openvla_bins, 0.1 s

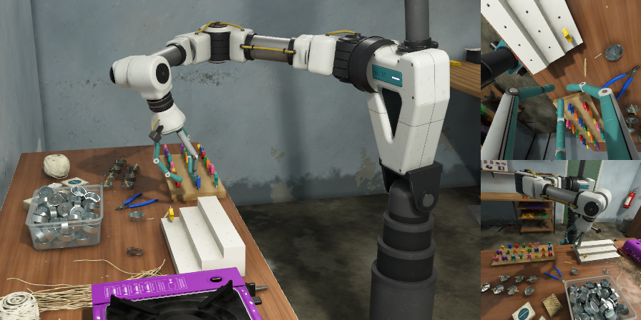R -133 38 1587, 25 81 53, -69 -23 68, 30, tips 0 -21 199, 18 10 200, -18 10 200. Base. Camera 647, 0 -95 -31

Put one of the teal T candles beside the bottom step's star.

131 126 135 128 152 136 44 128 128 128 128 128 128 128 128 128 128 128 128
